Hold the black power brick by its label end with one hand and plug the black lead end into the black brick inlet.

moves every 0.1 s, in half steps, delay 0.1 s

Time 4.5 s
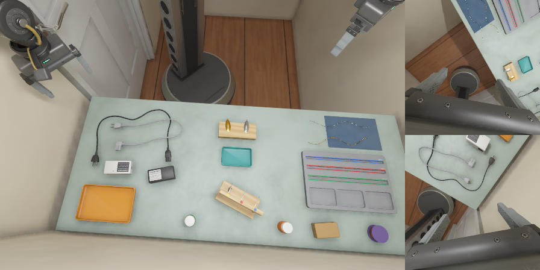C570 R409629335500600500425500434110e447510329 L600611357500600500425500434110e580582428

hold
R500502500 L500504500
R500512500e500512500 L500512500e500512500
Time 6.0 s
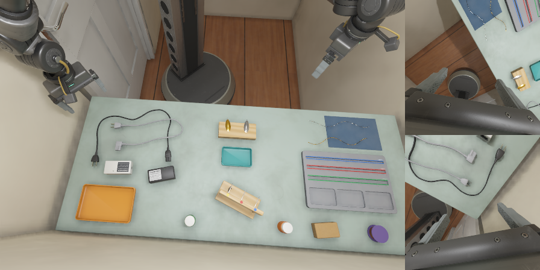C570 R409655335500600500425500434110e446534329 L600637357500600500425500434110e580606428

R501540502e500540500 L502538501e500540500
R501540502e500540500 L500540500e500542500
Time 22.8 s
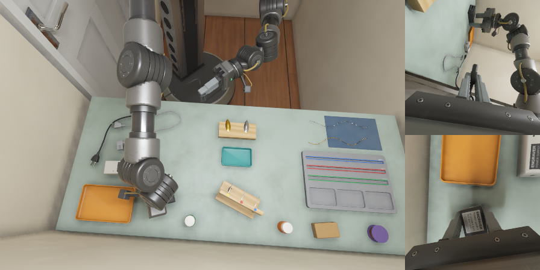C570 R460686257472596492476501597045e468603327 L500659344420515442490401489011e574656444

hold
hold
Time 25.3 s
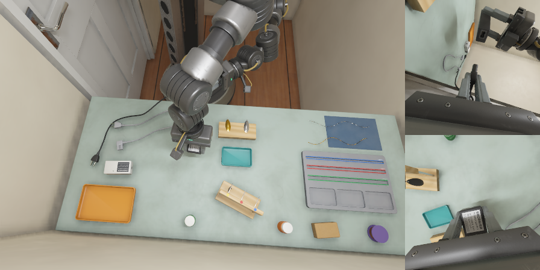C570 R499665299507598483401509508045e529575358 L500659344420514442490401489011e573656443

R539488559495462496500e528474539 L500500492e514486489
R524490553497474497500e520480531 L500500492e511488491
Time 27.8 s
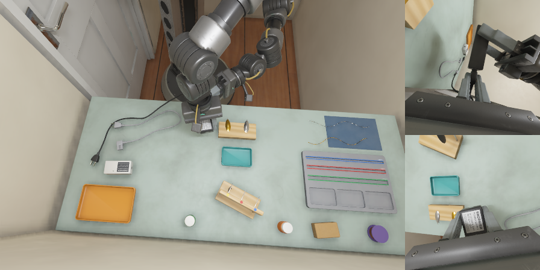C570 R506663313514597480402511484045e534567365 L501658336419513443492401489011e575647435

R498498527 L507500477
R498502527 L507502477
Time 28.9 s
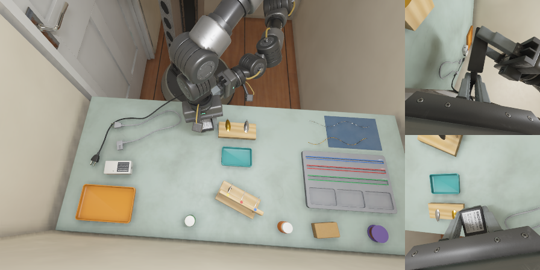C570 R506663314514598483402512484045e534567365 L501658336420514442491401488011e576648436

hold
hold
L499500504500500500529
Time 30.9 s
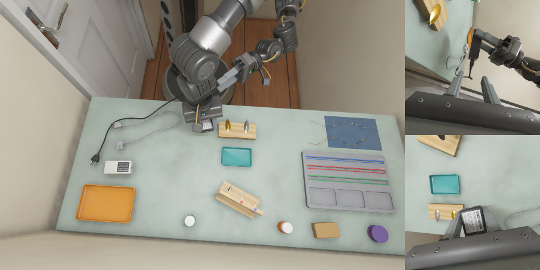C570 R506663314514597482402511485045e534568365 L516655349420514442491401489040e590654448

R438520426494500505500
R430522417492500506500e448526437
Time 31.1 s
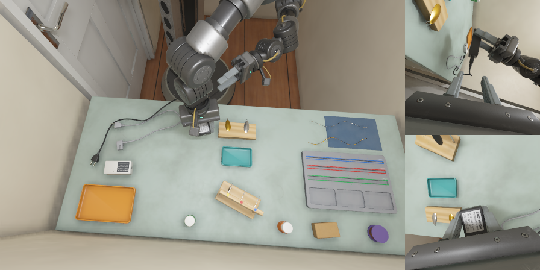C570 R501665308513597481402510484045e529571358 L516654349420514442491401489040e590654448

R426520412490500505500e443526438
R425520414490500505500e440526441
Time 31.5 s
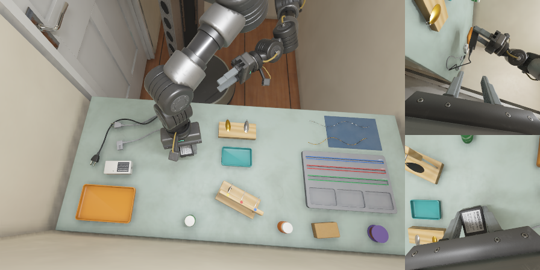C570 R486669290509596475402504483045e516577345 L516654349420514442491401489040e590654448

R443538431493500504500
R458552450494498505500
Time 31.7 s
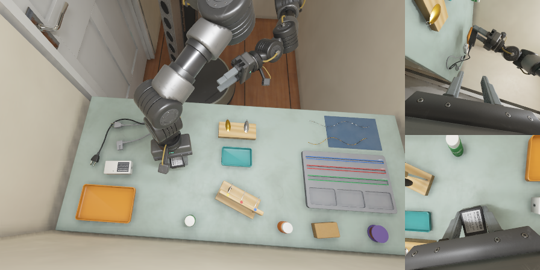C570 R481672283507596473401503483045e513579343 L516654349420514442491401489040e590654448

R478556475
R494552492498500501500
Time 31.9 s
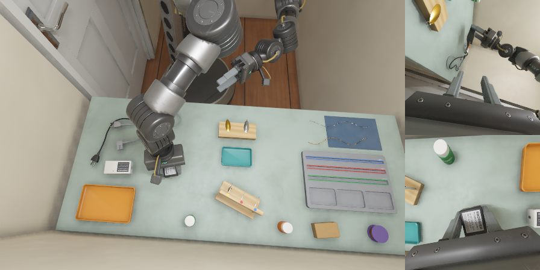C570 R475679277506596471402500482045e507586338 L516655349420514442491401488040e590654448

R500540500
R501528502
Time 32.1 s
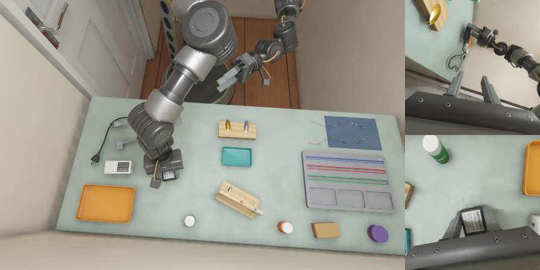C570 R475683276505596471402500483045e506589338 L516655349420514442491401488040e590654448

R499514502
hold
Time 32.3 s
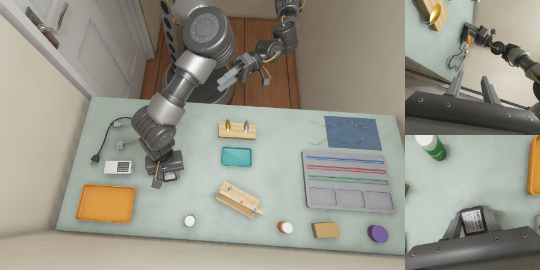C570 R475686276505595470402500483045e506591338 L516655349420514442491401489040e590654448

hold
R502502501500500500525
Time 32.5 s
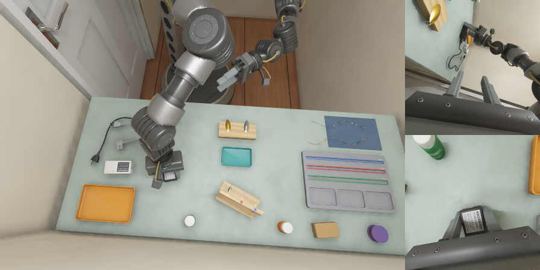C570 R475686276505595471401500483045e506591338 L516654349420514442491401489040e590654448

hold
hold
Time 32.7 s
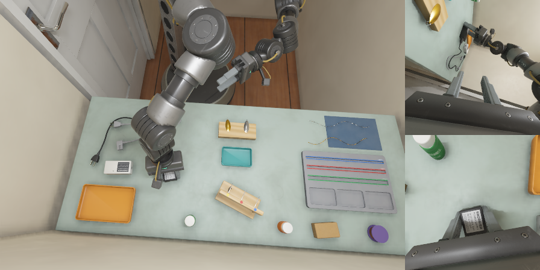C570 R475686276505595471401500483045e506591338 L516654349420514442491401489040e590654448

hold
hold
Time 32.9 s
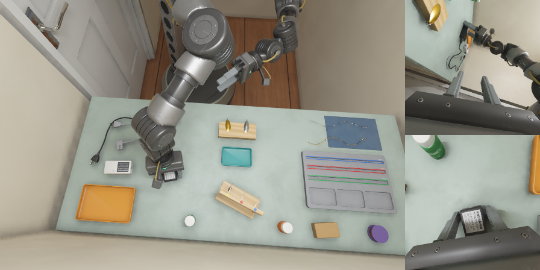C570 R475687276506595471401501483070e506592338 L516655349420514442491401489040e590654448

hold
R499494502
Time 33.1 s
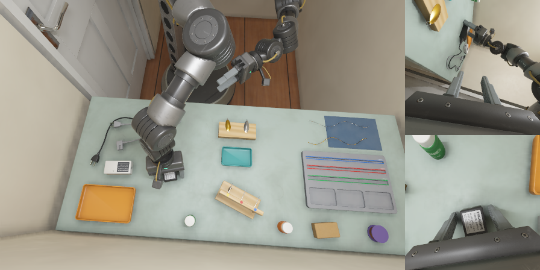C570 R475687276506595471401500483070e506592338 L516655349420514442491401489040e590654448

R499472504e504474501
R498446506e507454504 Le500500500
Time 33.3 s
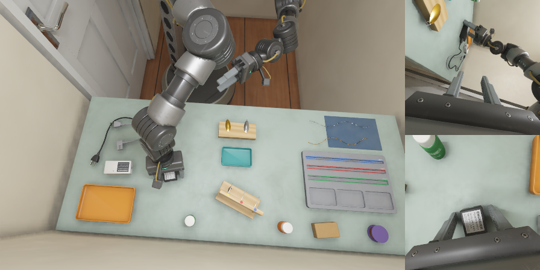C570 R475686276505595471401500483070e506592338 L516654349420514442491401489040e590654448

R498424508e510442507
R499418512e512440510
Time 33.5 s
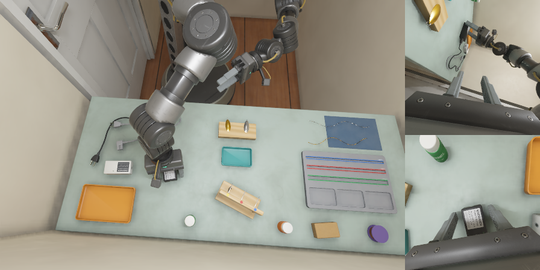C570 R475681277506595471402500483070e507587338 L516655349420514442491401489040e590654448

R497420510
R498430508
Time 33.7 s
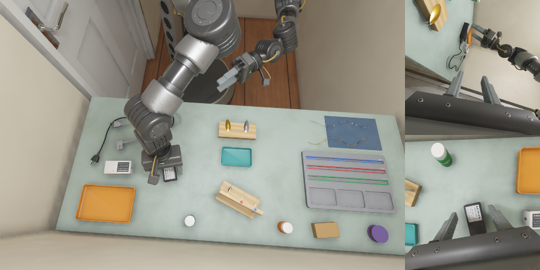C570 R475673278505595470401500483070e508581339 L516655349420514442491401489040e590654448

R498444506500500500500
R499456504
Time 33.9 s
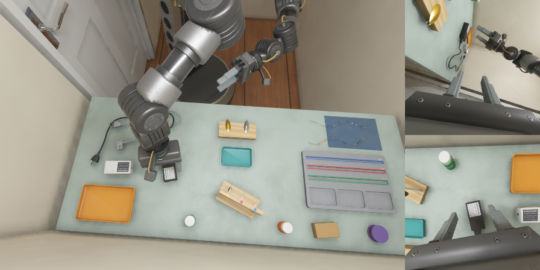C570 R474666279506595470401500483070e509576340 L516654349420514442491401489040e590654448

R501474502
hold
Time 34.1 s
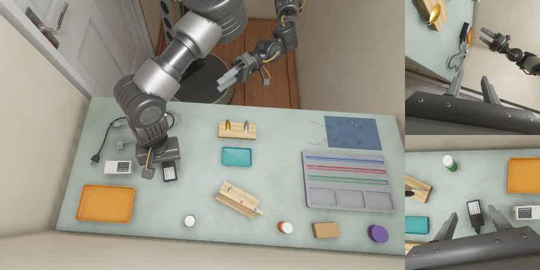C570 R474661279506595470402500483070e509573341 L516655349420514442491401489040e590654448

hold
hold
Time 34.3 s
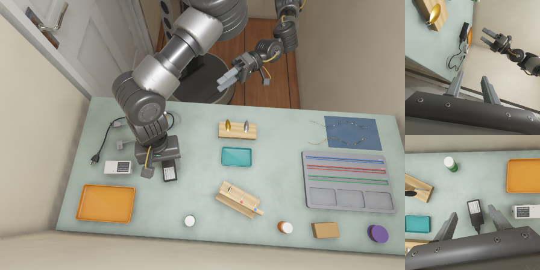C570 R474659279505595470401500483070e510572341 L516654349420514442491401489040e590654448

hold
hold
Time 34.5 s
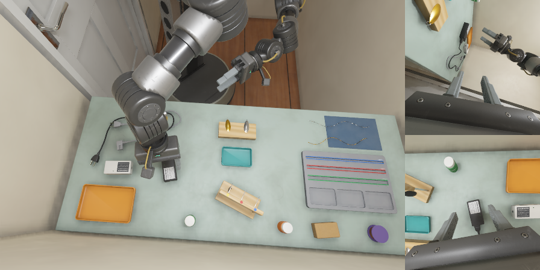C570 R474660279505595470401500483070e510572341 L516655349420514442491401489040e590654448

R499500502
hold
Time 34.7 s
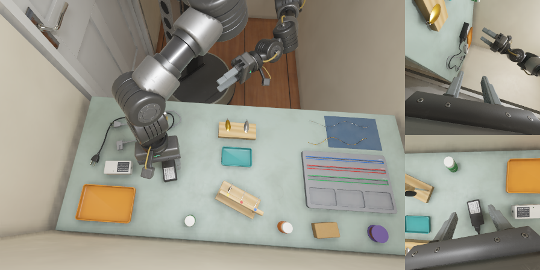C570 R474660279505595470401500483070e510572341 L516654349420514442491401489040e590654448

hold
R500500500
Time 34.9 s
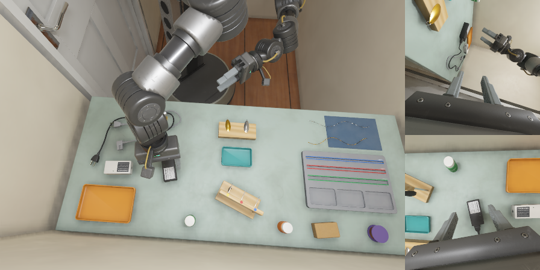C570 R474660279505595470401500483070e509572341 L516654349420514442491401489040e590654448

hold
hold
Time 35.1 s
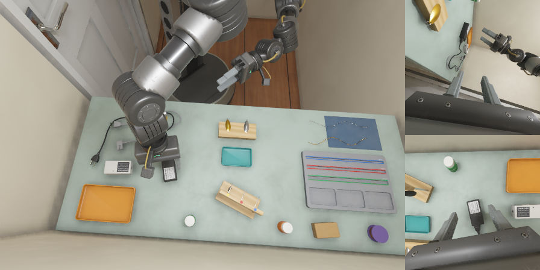C570 R474660279505595470401500483070e509572341 L516655349420514442491401489040e590654448

done
